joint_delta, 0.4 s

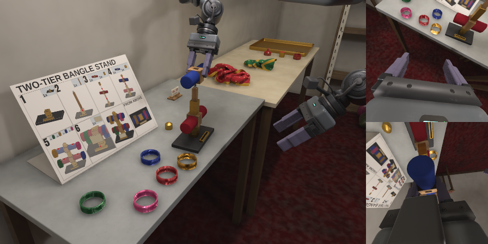R joints 65 30 -80 109 -58 -40 -69, 501 1 252, 46 36 -81, -61 80 0, 44. L joints -21 61 -4 113 -34 -8 -133, 431 321 162, 56 -45 -69, -64 -77 -1, 88. Torso joints 576. Base. Camera 960 745 532, -42 -77 -47, -88 48 1

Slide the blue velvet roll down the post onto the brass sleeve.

R491503494493520497481490 B500500500
